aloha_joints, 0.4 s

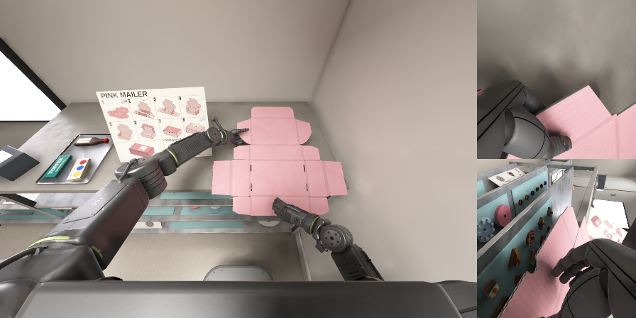R joints -32 25 -2 125 61 -37 -111, 366 -179 851, 79 -1 -62, 5 100 4, 50, tips 13 8 105, 17 70 105, 3 71 105, -10 71 102, -23 73 92. L joints 60 12 -78 45 115 -21 98, 701 -39 940, 39 -91 10, -38 -6 92, 0, tips 13 -32 104, 14 -43 105, 3 -42 104, -10 -40 102, -24 -40 92. Torso joints 788. Base. Head 0 52. Camera 128 -1 1451, 62 0 -79, 0 -100 0
[1.053, 0.205, -1.354, 0.793, 2.015, -0.358, 1.704, 0.00, 0.013, -0.032, 0.104, 0.014, -0.043, 0.105, 0.003, -0.042, 0.104, -0.010, -0.040, 0.102, -0.024, -0.040, 0.092, -0.565, 0.443, -0.027, 2.177, 1.071, -0.650, -1.930, 0.62, 0.013, 0.008, 0.105, 0.017, 0.070, 0.105, 0.003, 0.071, 0.105, -0.010, 0.071, 0.102, -0.023, 0.073, 0.092, 0.788, 0.000, 0.000, 0.000, 0.001, 0.902]

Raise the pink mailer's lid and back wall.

[1.053, 0.204, -1.353, 0.792, 2.016, -0.361, 1.702, 0.00, 0.015, -0.048, 0.097, 0.016, -0.031, 0.100, 0.003, -0.040, 0.103, -0.010, -0.037, 0.101, -0.024, -0.039, 0.092, -0.442, 0.466, 0.015, 2.227, 1.032, -0.790, -1.777, 0.62, 0.012, 0.008, 0.105, 0.018, 0.070, 0.105, 0.003, 0.070, 0.105, -0.010, 0.071, 0.102, -0.023, 0.073, 0.092, 0.788, 0.000, 0.000, 0.000, 0.000, 0.902]
